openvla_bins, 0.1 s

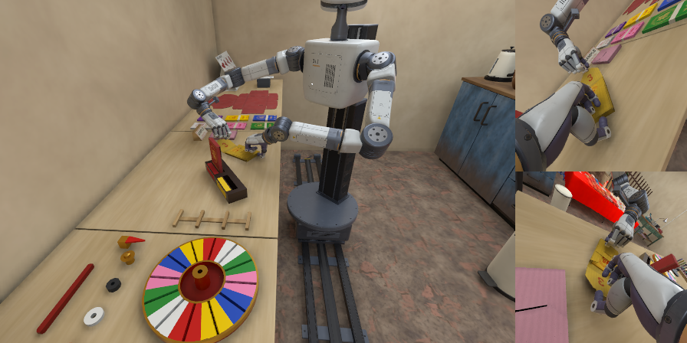R -166 -152 1162, 15 88 46, 77 19 -61, 18, tips 17 24 106, 17 70 108, 6 43 74, -10 41 66, -21 39 60. L -13 -75 1080, -17 74 65, 77 51 -38, 12, tips 18 -28 106, 17 -67 108, 7 -44 75, -9 -40 66, -21 -39 59. Base. Camera 525, -4 -84 -54

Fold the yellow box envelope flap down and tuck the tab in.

126 134 131 126 128 128 47 128 128 128 128 128 128 128 128 128 128 128 128 128 128 128 128 128 128 128 128 128 37 128 128 128 128 128 128 128 128 128 128 128 128 128 128 128 128 128 128
